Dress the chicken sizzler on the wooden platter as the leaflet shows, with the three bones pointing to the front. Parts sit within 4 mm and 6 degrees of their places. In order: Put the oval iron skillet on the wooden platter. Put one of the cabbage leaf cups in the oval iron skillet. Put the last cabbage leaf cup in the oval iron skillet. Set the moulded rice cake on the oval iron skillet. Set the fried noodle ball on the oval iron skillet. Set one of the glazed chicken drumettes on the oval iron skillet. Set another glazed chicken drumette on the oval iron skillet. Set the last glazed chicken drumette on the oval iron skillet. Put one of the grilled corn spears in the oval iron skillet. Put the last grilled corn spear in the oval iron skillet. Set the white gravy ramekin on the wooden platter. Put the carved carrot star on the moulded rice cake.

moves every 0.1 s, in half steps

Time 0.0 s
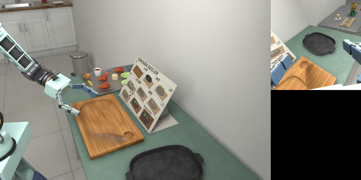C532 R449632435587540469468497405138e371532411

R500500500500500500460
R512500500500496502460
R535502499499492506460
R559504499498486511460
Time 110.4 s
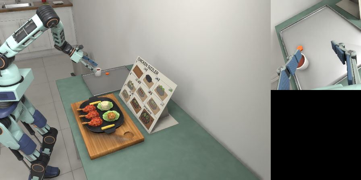C532 R423673612576564510513500401089e385568543

R477516584501478496500e509528545
R483518560501482496500e508526533
R487518539502488498500
R493512518
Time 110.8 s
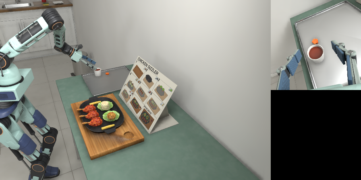C532 R419677626576562520526500403089e386574551

hold
hold
R509510502500498500487
R518524507
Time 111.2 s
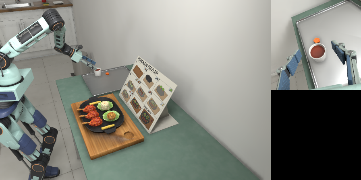C532 R419678627576561521527500404088e387575552

R520536506
R517540505
R511536502
R504524501
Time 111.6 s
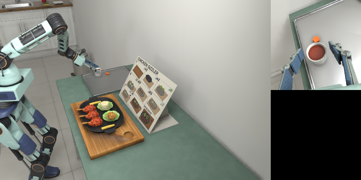C532 R423686629576562521527500404076e390581554

R500514500e508514498
hold
hold
hold
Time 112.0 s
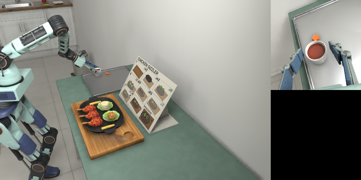C532 R423687629576562522527500404076e391583554

R500500500500500502473
hold
hold
hold
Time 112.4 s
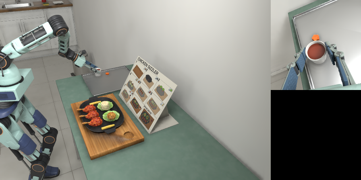C532 R423687629575562522527501404055e391583554

hold
hold
R500496500500500500493
R503478495500500500504
R506456489
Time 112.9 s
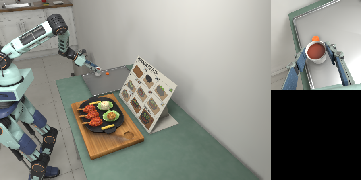C532 R424684628575562522527500404055e390581553

R514446465
R521446441500502500500e484446436
R530454421502504500500e483450424
R535464408e480452418
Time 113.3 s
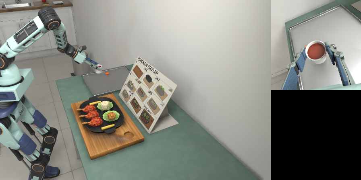C532 R429674614575562521526501403055e386570540

R538474401500504498500e478458419
R540478399e473464422
R538482401498504500500e469468424
R538486399e468472427
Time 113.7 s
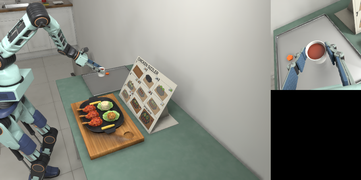C532 R436670595576562519524500403055e380562523

R538490399500504500500
R538490399
R538492401500504498500
R538494399500504498500
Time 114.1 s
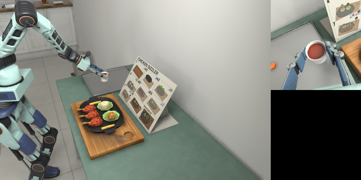C532 R446668570577562517521500402055e373557508

R537496397500504500500
R538494399500504500500e468498437
R538496399
R538498399500504498500e473514432
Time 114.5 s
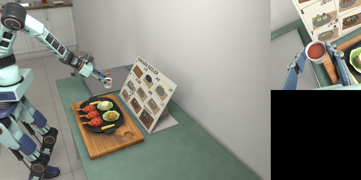C532 R454667547577562515519500402055e366557494

R538500399e472528418
R538500399500504500500e470540408
R538500399500504500500e467546411
R538500399e466550419
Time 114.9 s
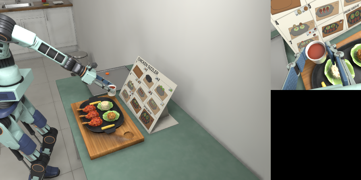C532 R462668525577563513517500401055e359564476

R538502399500502498500e468550427
R537502397500504498500e469548437
R538504399e475538454
R538506399500504500500e485524474
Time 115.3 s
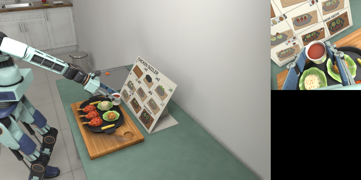C532 R471668503577562512515500401055e353574463

R536508399500504500500e493516485
R535508398500504498500e500516488
R536510399500504498500e509514496
R536512401500504500500e517512503
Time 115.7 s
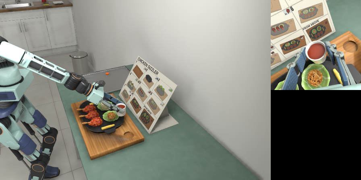C532 R479671480578562510513500401055e353577461

R538514401498504500500
R536516401498504500500
R533524408498504500500
R527526419
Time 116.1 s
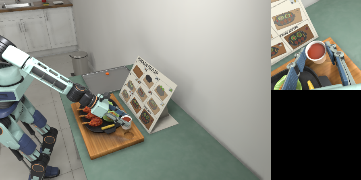C532 R487675460577563509511500401055e360581462

R520528443500504498500
R510526468e516524499
R504516489e513510504
R502502498498502500500e504502501
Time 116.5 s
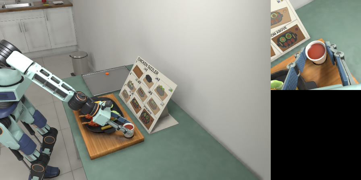C532 R489680453578562507510500400055e363587462

Re502498502
hold
hold
R500510502500498500500
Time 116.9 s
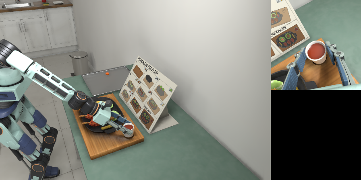C532 R489680453578562507509499400055e364587462

R501520504
R501522504
R500516502
hold
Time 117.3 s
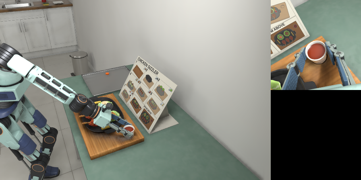C532 R489683454578562507510499401055e364590461

hold
R498504500500500502515
hold
hold
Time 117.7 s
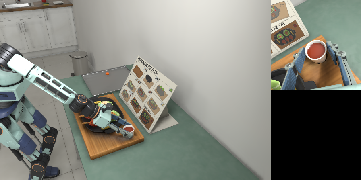C532 R489684454578563508510500400067e364590461

hold
hold
hold
R491480498
R481458498
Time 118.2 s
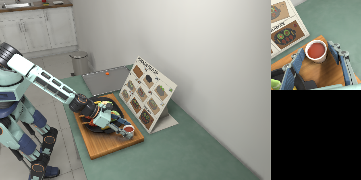C532 R489682454577563508510500401070e364589461

R474444501
R471446510
R471458540500498500500
R470472569
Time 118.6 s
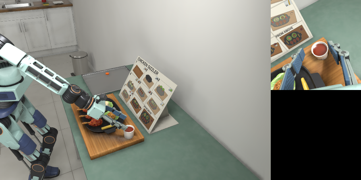C532 R483672455578563507510499400070e357578462

R470482589502498500500
R470488597502498500500
R471492601500496500500e477498488
R473494603e489500494
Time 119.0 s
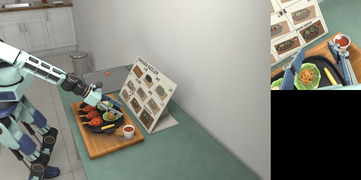C532 R476669475578562508511499401070e350576459

R473494603e495504495
R473498603502496500500e501506496
R473498601e510508500
R473500605e517510505
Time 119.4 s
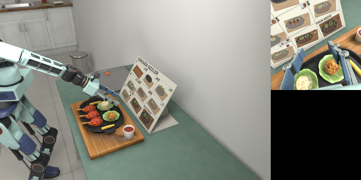C532 R469668501578562510513499401070e350577459

R473500603e524510510
R473502603500496500500e531508514
R475502603e540510519
R475502605e545508522
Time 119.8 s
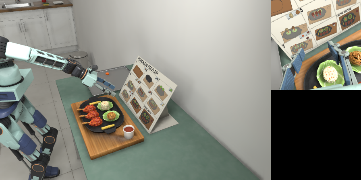C532 R463668524578562511515499401070e357579462

R473504603500498502500e550510529
R473504603
R475504603500496500500
R473506605e558514548
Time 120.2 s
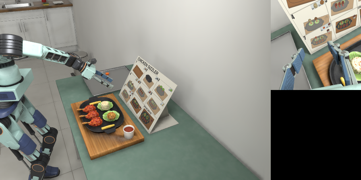C532 R457669546577562513516499401070e369581470

R473506603e561518553
R473508605500498500500e563516563
R475508603e560514570
R473508603500498500500e557516575
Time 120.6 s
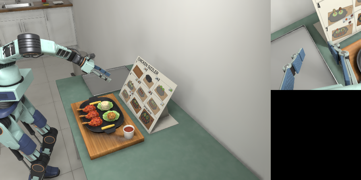C532 R452670569578562514518500402070e382585484

R473508601e552516580
R473512603500498502500e549522584
R475512603500496500500e543524587
R473514603e539524588
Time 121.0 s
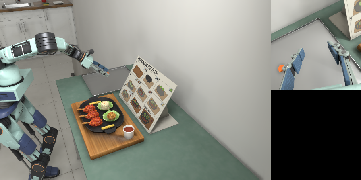C532 R446672592577562515519500402070e393590503

R473516601500498500500e534528591
R475518601500498500500e526530595
R475522601e520530596
R474526599500498500500e514534595
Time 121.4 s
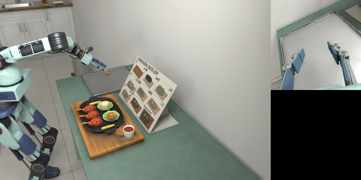C532 R440676614577562516520500402070e399596524

R475532590e509536588
R478536576500496500500e504538575
R485536550
R493532526502498500500
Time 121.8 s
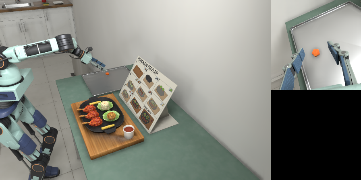C532 R436684630577562517522499402070e400604541

R498518511
hold
hold
R500500498
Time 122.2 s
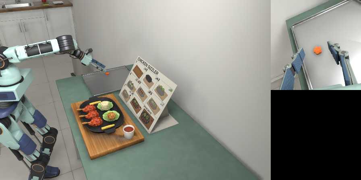C532 R435686632577562518522500402070e400606542

R502502500500500500477
R513516502
R525532503
R523536504e503530506
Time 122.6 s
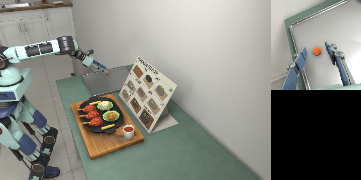C532 R438689632577562517522500402050e401607543

R513532504
R504520501
hold
hold
R500500500500500500476
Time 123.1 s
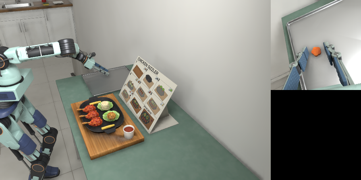C532 R440694632577562517522500402047e401611543

hold
hold
hold
hold
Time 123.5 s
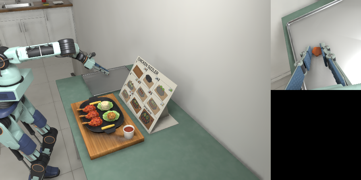C532 R440694632577562517522500402027e401611543

hold
R500496500
R500478498
R500458492e499474484
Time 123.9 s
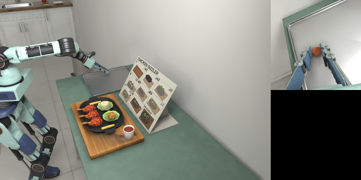C532 R440692632577561518522500402027e401610543

R503442475500502500500e498462470
R506438456500504500500e497454454
R508440433500506500500e495452440
R508452415498510500500e493456430
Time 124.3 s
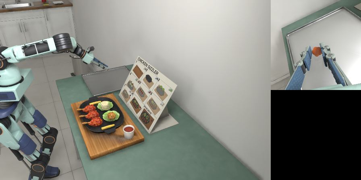C532 R441678620577561515519500402027e400600533

R510464404498510500500e490462425
R512472402500510500500e485464423
R511480400500512500500e483470422
R511484398500512500500e479474423
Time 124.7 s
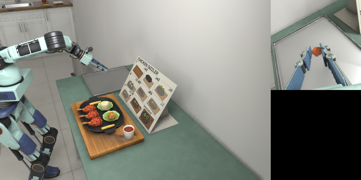C532 R443672599578562509511500401027e397592515

R511488398500512500500e475476421
R511490396498510500500e471478422
R511492396498510500500e465480425
R511494398500512500500e462478428
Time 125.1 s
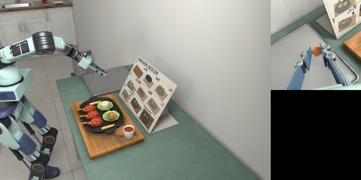C532 R445670576579562503504500400027e391587498

R511496396500512500500e458484429
R511498396500510500500e454484429
R509500398500510500500e452486432
R509500398498512500500e451488436
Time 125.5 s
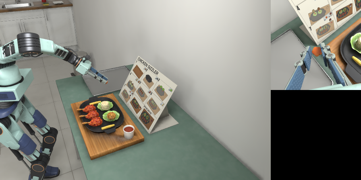C532 R447670553579562497496500400027e380584482

R511502396498512500500e448492439
R511506396500512500500e446492443
R511508396500510500500e445494445
R509510400500510500500e448498451
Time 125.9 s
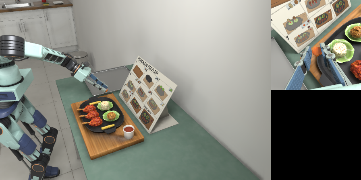C532 R450671533578562491489500401027e368582469

R509514407500510500500e453502458
R508516417498508500500e461508465
R505518442498506500500e477512476
R502520467500504500500
